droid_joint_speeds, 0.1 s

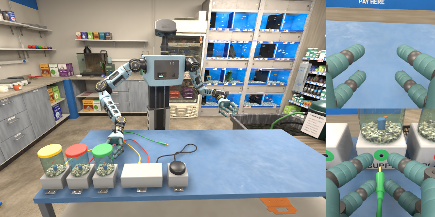R joints 6 60 -42 92 138 37 23, 554 -432 924, 91 -24 -33, -26 -97 0, 15, tips 19 -16 131, 19 15 131, -19 11 130, -19 -12 130. L joints -26 28 13 125 42 -30 79, 497 307 1043, 93 -20 -32, -21 -98 0, 36, tips 19 26 131, 19 -26 131, -19 -26 131, -19 26 131. Torso joints 821. Base. Camera 1227 -386 1411, -89 29 -35, 30 95 1

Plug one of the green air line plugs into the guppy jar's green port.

[0.00, 0.00, 0.00, 0.00, 0.00, 0.00, 0.00, 0.87, 0.000, 0.000, 0.000, 0.000, 0.000, 0.000, 0.000, 0.000, 0.000, 0.000, 0.000, 0.000, 0.00, 0.00, 0.00, 0.00, 0.00, 0.00, 0.00, 0.68, 0.000, 0.000, 0.000, 0.000, 0.000, 0.000, 0.000, 0.000, 0.000, 0.000, 0.000, 0.000, 0.000, 0.000, 0.000, 0.00]
